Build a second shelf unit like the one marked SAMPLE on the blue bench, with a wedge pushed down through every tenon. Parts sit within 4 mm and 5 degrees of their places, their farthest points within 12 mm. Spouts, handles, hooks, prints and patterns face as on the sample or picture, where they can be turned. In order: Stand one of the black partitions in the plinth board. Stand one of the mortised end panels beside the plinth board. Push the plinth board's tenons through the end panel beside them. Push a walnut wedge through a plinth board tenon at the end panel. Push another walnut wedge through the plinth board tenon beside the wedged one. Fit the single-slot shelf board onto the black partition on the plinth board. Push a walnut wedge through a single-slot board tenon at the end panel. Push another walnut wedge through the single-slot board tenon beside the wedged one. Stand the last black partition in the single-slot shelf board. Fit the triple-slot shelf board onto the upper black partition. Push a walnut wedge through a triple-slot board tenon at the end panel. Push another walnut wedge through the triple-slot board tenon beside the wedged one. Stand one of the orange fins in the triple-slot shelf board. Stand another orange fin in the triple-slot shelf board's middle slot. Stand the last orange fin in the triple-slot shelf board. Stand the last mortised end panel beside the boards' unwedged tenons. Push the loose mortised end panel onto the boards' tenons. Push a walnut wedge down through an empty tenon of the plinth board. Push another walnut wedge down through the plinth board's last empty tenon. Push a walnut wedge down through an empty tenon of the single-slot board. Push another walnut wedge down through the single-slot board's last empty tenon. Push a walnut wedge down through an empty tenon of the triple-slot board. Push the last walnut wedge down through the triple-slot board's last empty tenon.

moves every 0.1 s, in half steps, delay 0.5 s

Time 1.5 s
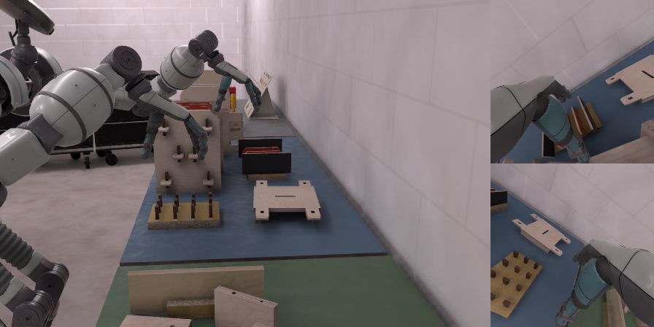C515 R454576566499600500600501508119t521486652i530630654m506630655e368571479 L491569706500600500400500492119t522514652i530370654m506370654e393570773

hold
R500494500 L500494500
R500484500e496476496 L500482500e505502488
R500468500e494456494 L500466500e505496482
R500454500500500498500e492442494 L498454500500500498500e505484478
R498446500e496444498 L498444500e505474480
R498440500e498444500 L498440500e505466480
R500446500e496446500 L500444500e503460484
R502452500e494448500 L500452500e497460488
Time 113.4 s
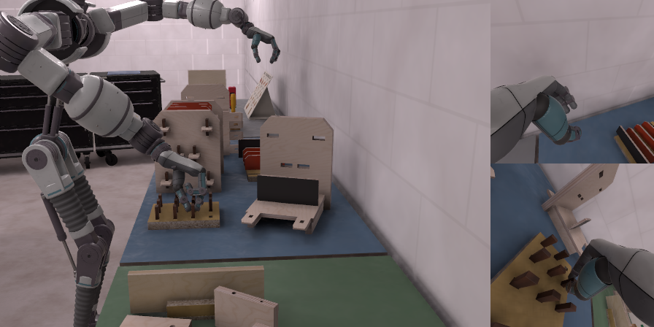C515 R461623596512589456599487501000t521545653i525570655m508554589e354505568 L520534845503588453400501494042t521473653i534411654m509411654e381475896

R500448500m500501497
R500436500e456492492
R500426498e454490494
R498414498i502489496m500501499e448490493
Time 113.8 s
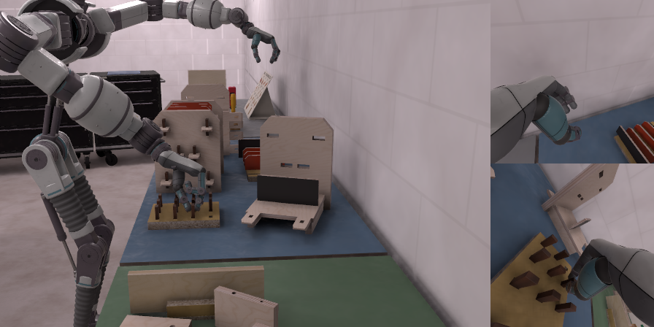C515 R461623596512589456599487501000t521545653i524569655m509554584e354505568 L520534845503588453400501494042t521473653i534411654m509411654e381475896

R500404500
R500394500
R500392500
R500388500
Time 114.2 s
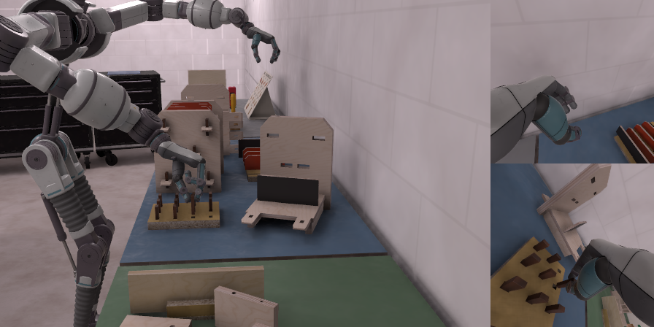C515 R461615596512589456599487501000t521545653i524569655m509555580e348505567 L520534845503588453400500494042t521473653i534411654m509411654e381475896

R500390500
R500390500
R500390498e476504503
R502390500
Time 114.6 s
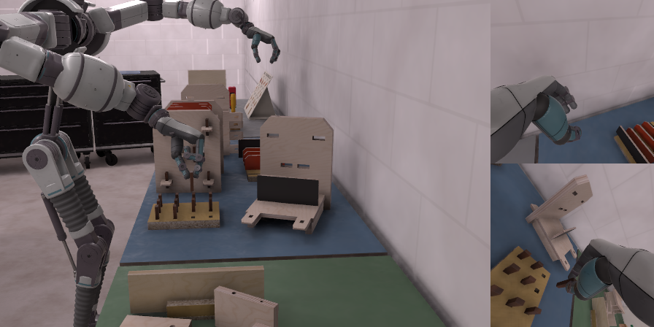C515 R461596596512589456599487501000t521545653i525569655m509556579e337503567 L520534845503588453400500494042t521473653i534411654m509411654e381474896

R500400500
R502412500
R500436500
R500456500
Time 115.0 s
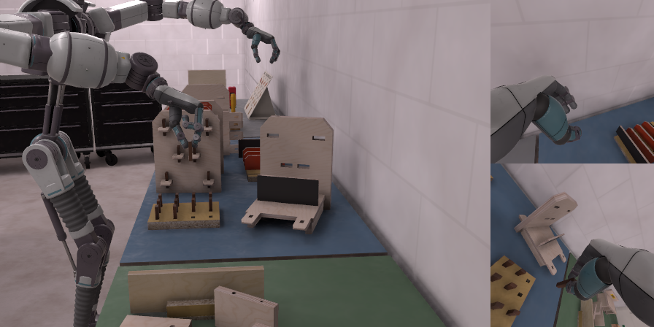C515 R461573596512589456599487501000t521545653i525569655m509556579e329502567 L520534845503588453400500494042t521473653i534411654m509411654e381474896

R502474500
hold
hold
hold
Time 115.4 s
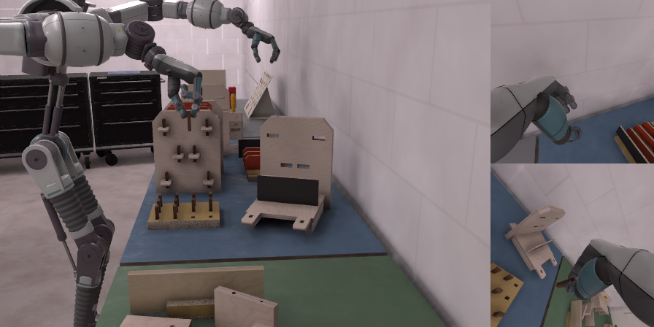C515 R461551596512589456599487501000t521545653i525569655m509556579e326502567 L520534845503588453400501494042t521473653i534411654m509411654e381475897

hold
B500497502
B499492504
B499486508
